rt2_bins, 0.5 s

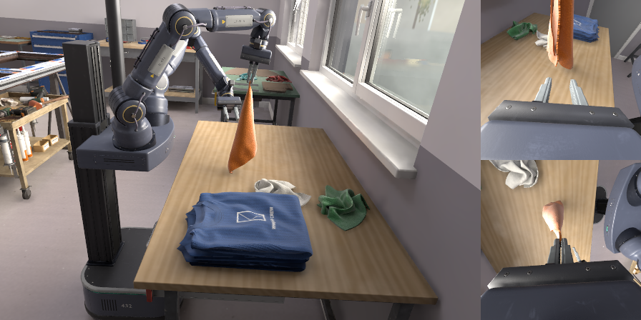R 495 -49 1178, -14 0 -99, -99 2 14, 3. L 435 115 970, 22 -85 -48, -97 -25 0, 36. Base. Camera 425 -1348 1421, 4 91 -41, 100 -1 7

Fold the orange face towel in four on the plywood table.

0 128 128 128 128 128 128 255 137 94 114 124 127 168 171 128 128 128
